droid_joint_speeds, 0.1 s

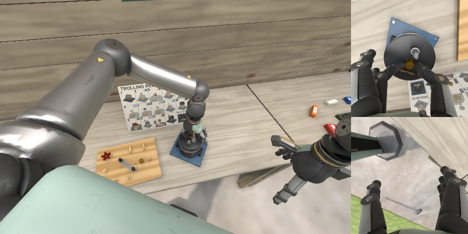R joints -40 129 53 144 -69 20 -169, 350 -236 1182, 0 1 -100, 97 -26 -1, 126, tips 0 -75 145, 23 74 147, 0 74 147, -23 74 147. L joints 94 18 -116 97 -65 1 89, 502 76 985, 0 0 -100, -20 98 0, 14, tips 0 17 144, 23 -78 145, 0 -15 146, -23 -78 145. Torso joints 890. Base. Head 20 51. Camera 127 25 1611, 59 22 -78, 34 -94 0

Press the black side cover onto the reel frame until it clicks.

[0.00, 0.00, 0.00, 0.00, 0.00, 0.00, 0.00, 0.00, 0.000, 0.000, 0.000, 0.000, 0.000, 0.000, 0.000, 0.000, 0.000, 0.000, 0.000, 0.000, -0.03, -0.01, -0.01, -0.02, 0.01, -0.02, -0.01, 1.00, 0.000, 0.000, 0.000, 0.000, 0.000, 0.000, 0.000, 0.000, 0.000, 0.000, 0.000, 0.000, 0.000, 0.000, 0.000, 0.00, 0.00, 0.00]
